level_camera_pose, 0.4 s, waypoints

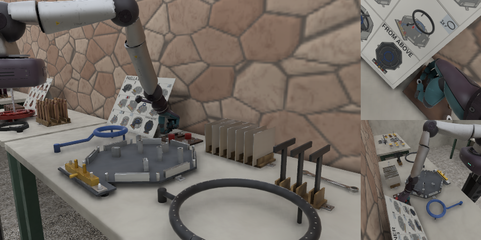R -67 349 1268, 0 100 0, 52 0 85, 2, tips 18 34 106, 18 59 107, 7 43 67, -10 40 60, -21 39 54. Base. Camera 1189, 0 22 98, 100 2 0
R483587567500600500552500585002t500500500i500500500m500500500r500500500l500500500 B500500500

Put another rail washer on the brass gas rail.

R473578554500600500578500562000t500503498i500498499m500501500r500501500l500501499
